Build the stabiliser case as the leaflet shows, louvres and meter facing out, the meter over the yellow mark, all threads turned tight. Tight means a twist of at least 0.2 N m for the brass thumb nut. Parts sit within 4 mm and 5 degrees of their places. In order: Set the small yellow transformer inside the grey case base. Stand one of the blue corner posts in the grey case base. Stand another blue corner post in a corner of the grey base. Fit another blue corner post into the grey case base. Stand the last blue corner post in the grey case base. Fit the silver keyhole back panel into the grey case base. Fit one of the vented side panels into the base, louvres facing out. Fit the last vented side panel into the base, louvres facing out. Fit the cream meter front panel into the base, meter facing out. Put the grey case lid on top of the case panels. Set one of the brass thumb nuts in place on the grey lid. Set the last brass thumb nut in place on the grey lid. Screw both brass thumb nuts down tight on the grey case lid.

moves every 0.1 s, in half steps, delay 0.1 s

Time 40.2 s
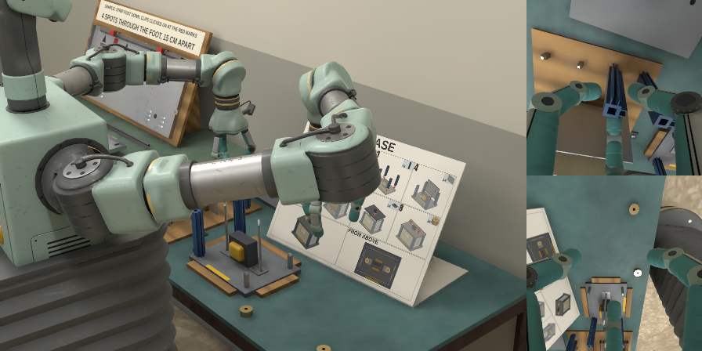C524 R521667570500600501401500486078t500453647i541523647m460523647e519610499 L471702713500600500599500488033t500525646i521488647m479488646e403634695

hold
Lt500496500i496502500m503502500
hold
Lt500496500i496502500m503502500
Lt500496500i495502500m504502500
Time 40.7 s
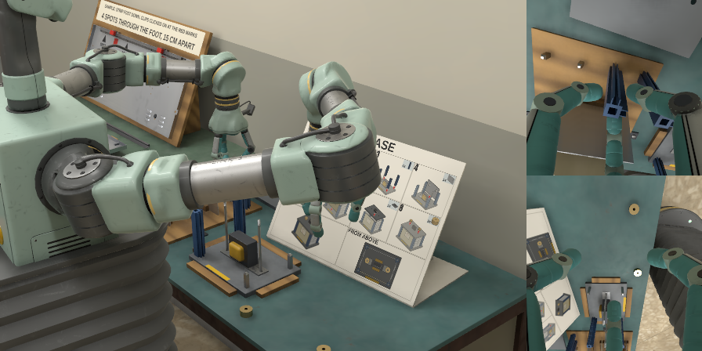C524 R521667570500600501401500486078t500453647i541523647m460523647e519610499 L471702713500600500599500488028t500522646i519489647m480489646e403634695

Lt500496500i496502500
Lt500496500i496503500m504502500
Lt500496500i496503500m504502500
Lt500496500i495503500
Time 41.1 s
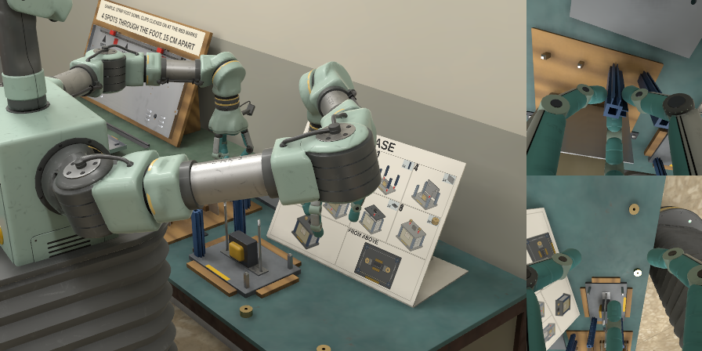C524 R521667570500600501401500486078t500453647i541523647m460523647e519610499 L471702713500600500599500488019t500518646i515491647m484491646e403634695

Lt500501500i499501499m500500501
Lt500490495i485508491m513508492
Lt500479487i473516479m527516480
Lt500471481i466520470m534520470
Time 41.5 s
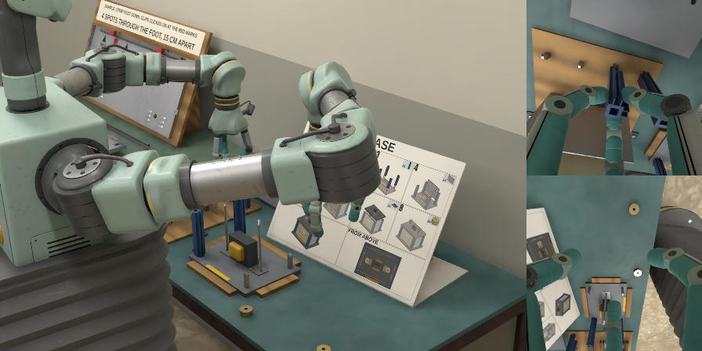C524 R521667570500600501401500486078t500453647i541523647m460523647e519610499 L471702713500600500599500488015t500517646i512493646m486492647e403634695

L499486497i468519472m533519472
L499470497i469518473
L499438497m531520473
L497404495t500473483
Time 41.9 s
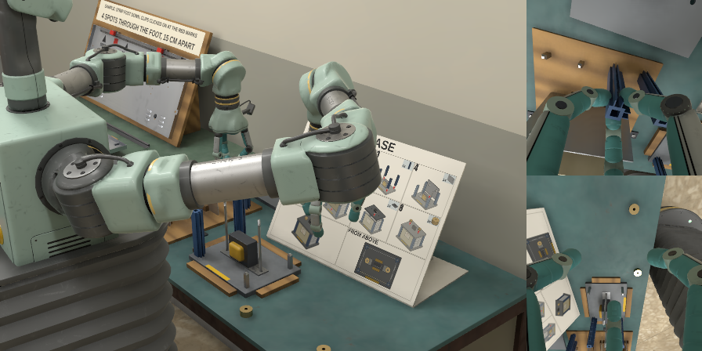C524 R521667570500600501401500486078t500453647i541523647m460523647e519610499 L471701713500600500599500488012t500515645i510494645m488492645e403634695

L500374487500496500500t500476485i472517477m528519476
L500354475500490500500t500473483i470519473m531521472
L502352450500480500500
L505362422500468500500
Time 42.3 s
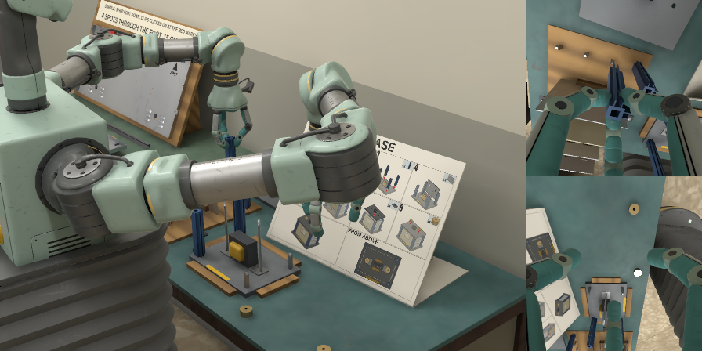C524 R520667570500600501401500486078t500453647i541523647m460523647e519610499 L472684711500600500599500490012t500515645i510494645m488492645e402624695

L509388389499454502500
L511420365499442502500
L515450347500434500500
L515474339500432500500
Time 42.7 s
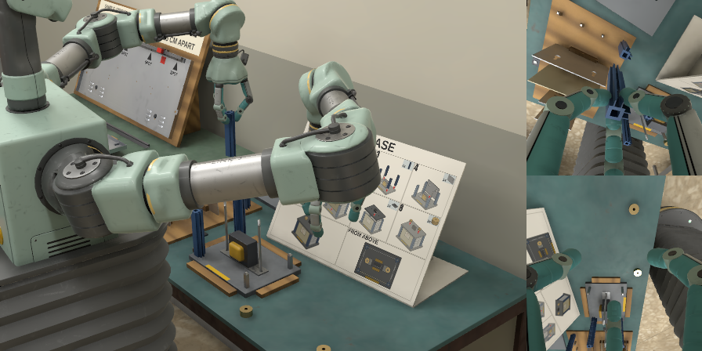C524 R520667570500600501401500486078t500453647i541523647m460523647e519610499 L473665697500600500599500511012t500515645i510494645m488492645e403614694

L514488334498430499500
L514496334498428499500
L514498334498426499500
L514498334498426499500
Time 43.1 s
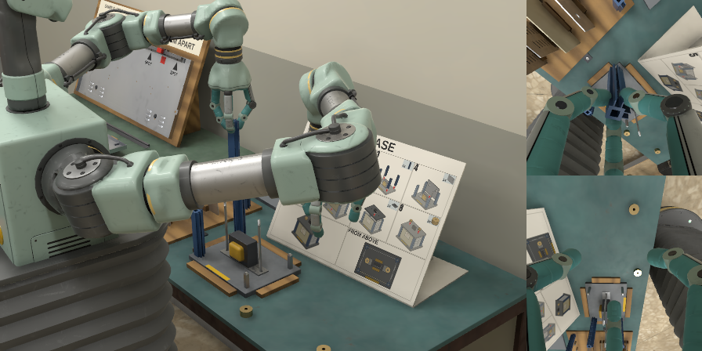C524 R521667570500600501401500486078t500453647i541523647m460523647e519610499 L476662671500600500588500547012t500515645i510494645m488492645e409615691

L515498332498428499500e597536450
L514498334500428500500
L513502334500428500500i471519474m530522472
L514506334498428499500
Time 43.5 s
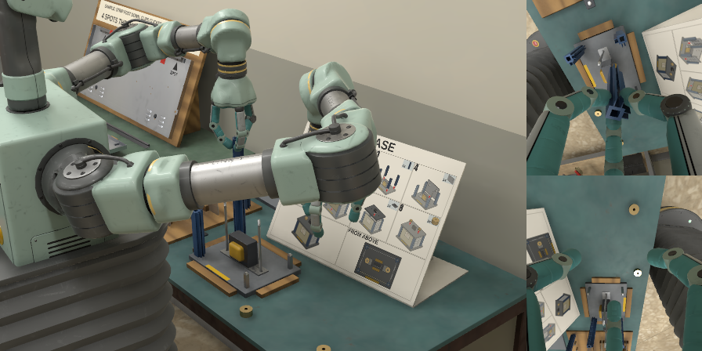C524 R521667570500600501401500486078t500453647i541523647m460523647e519610499 L479662644500600500563500578012t500515645i510494645m488492645e424619684

L512526342498430499500e597538416
L511556356498436499500
L508588387500448500500
L505610422498464499500
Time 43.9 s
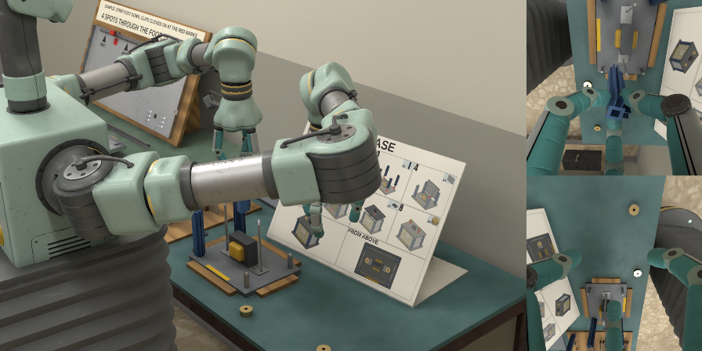C524 R521667570500600501401500486078t500453647i541523647m460523647e519610499 L481666619499600500529500596012t500515645i510494645m487493645e440625671

L502608454499480497500e514582475
L499592479499490497500e501560490
L496566492
L495546496
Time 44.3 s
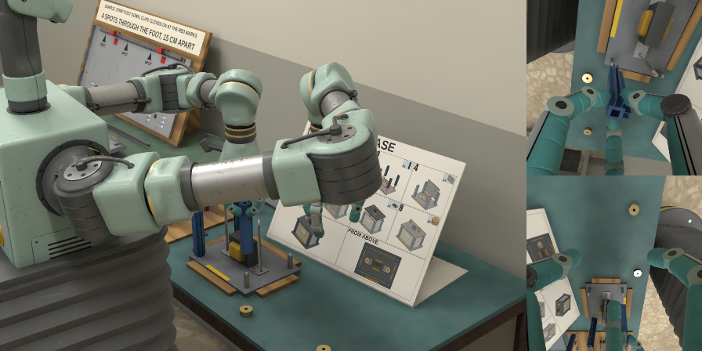C524 R521667570500600501401500486078t500453647i541523647m460523647e519610499 L482683608500600500513500599012t500515645i510494645m487493645e445638665

L496528499t499477487i477517482m525520479
L498514499t499478487i477516482
Lt499475485i474518479m528521476
Lt499472481i471519475m530522472
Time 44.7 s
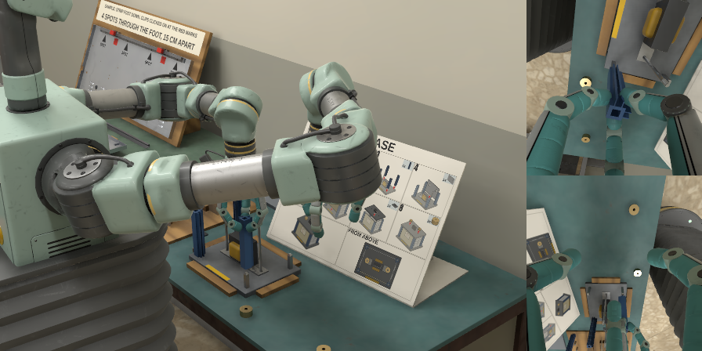C524 R521667570500600501401500486078t500453647i541523647m460523647e519610499 L482689608500600500512500599012t500516646i510494645m487493645e444642665

hold
Lt499472482
Li472519476
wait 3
L495498503
hold
hold
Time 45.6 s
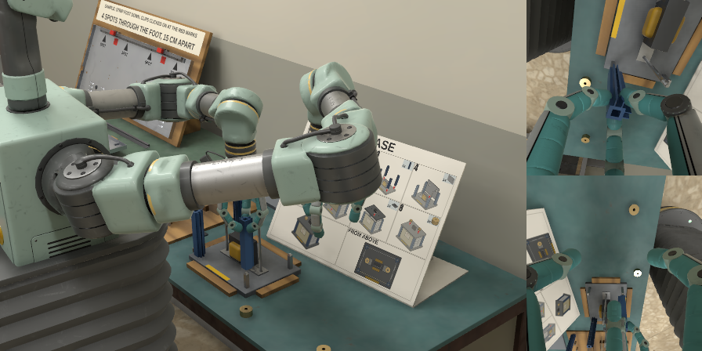C524 R521667570500600501401500486078t500453647i541523647m460523647e519610499 L482690608500600500513500599012t500515645i510494645m487493645e444642665

L497496503
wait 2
Lt499472482i473519477
L496498501
L494502498503498499500
L495506496
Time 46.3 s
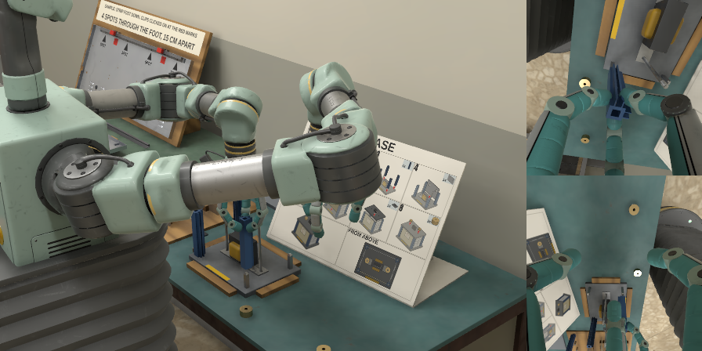C524 R521667570500600501401500486078t500453647i541523647m460523647e519610499 L482690608500600500512500599012t500515645i510494645m487493645e444642666

L493510496503496499500
L495510496503498499500
L497512497503498499500
L496512499
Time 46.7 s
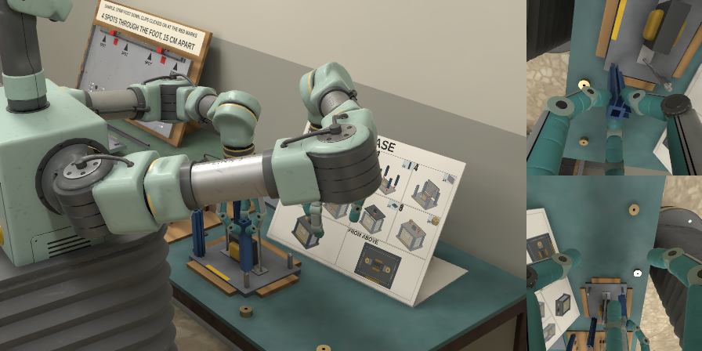C524 R521667570500600501401500486078t500453647i541523647m460523647e519610499 L482691608500600502511498599012t500515645i510494645m487493645e444643665

L496514499
L496512501t499472481i474519478m530523471
L497512501
L497512501
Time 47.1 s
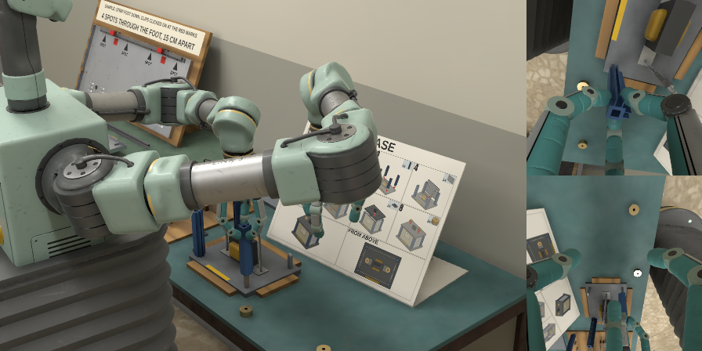C524 R521667570500600501401500486078t500453647i541523647m460523647e519610499 L482694607501600502511498599012t500515645i510494645m487493645e444645665

L497512501
L497512501
L497512501
L497512501
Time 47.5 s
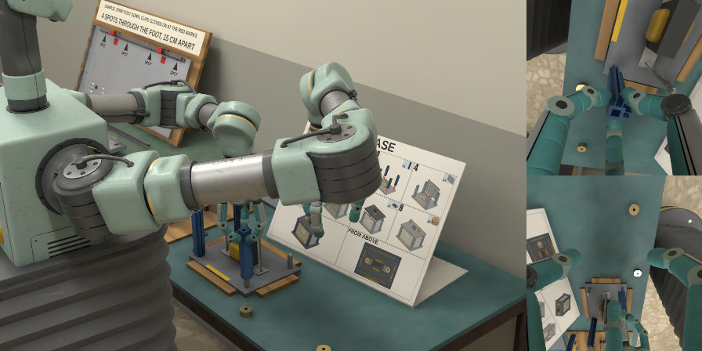C524 R521667570500600501401500486078t500453647i541523647m460523647e519610499 L482696608501600502511498599012t500516645i510494645m487493645e444646665

L496512501
L496512501
L496512501
L498512499t499471481i475518479m530523472
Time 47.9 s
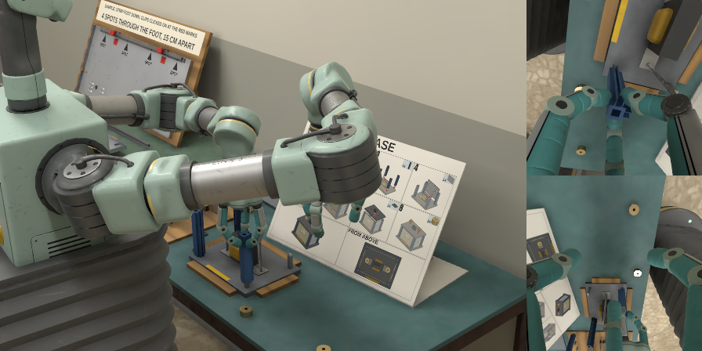C524 R521667570500600501401500486078t500453647i541523647m460523647e519610499 L482699608501600502511498599012t500516645i510494645m487493645e443648664

L498514499
L498512499
L496508501
hold
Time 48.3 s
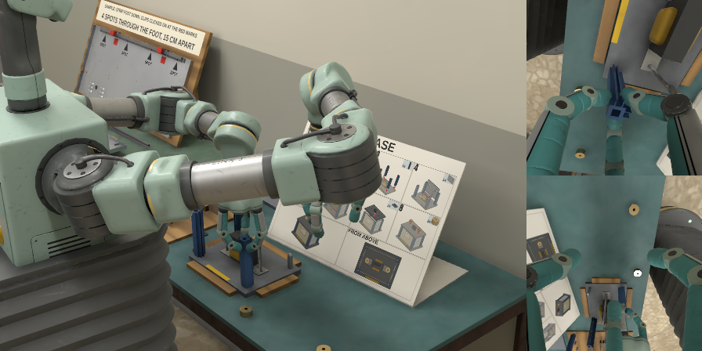C524 R521667570500600501401500486078t500453647i541523647m460523647e519610499 L482701608501600502510498599012t500515645i510494645m487493645e443649664

Le499496504
hold
hold
hold
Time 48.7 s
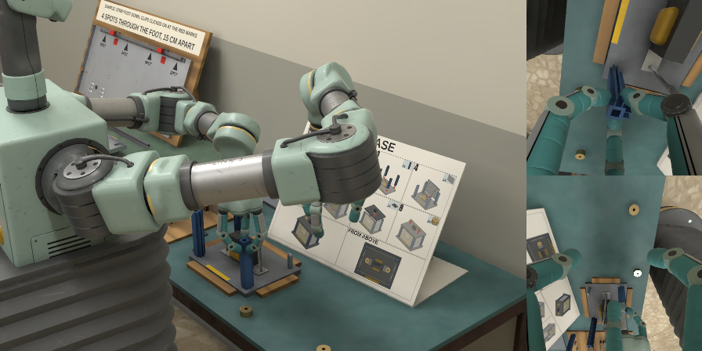C524 R521667570500600501401500486078t500453647i541523647m460523647e519610499 L482702608501600502511498599012t500515645i510494645m487493645e443649664

hold
Lt499484492i487510492m517513489
L497498501t500501500i499500500m501500500
Lt500502500i501499500m499499500
L497494501t500502500i502499500m498499500
L497480501t500503499i503499499m497499499
L497458503t500506500i508496500m494497500
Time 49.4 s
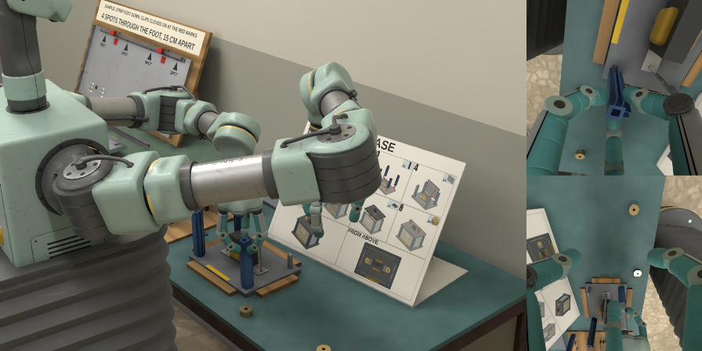C524 R521667570500600501401500486078t500453647i541523647m460523647e519610499 L482701608501600502511498599017t500518646i512493646m485491646e443649665

L498424514500498500500t500507500i509495500m493496500
L496400532500494500500t500504501i507496501m495497501
L495404572500488500500
L494426614498482499500
